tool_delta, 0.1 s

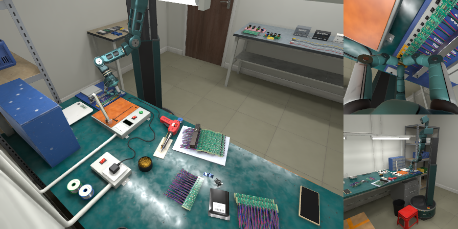R -406 769 1095, 3 100 4, -81 0 59, 12, tips 0 -15 137, 13 7 136, -12 7 137. Base. Camera 1560, 0 66 75, 100 0 0

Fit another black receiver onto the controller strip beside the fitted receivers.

R501500500500500500501t500500500i500500500m500500500 B500500500
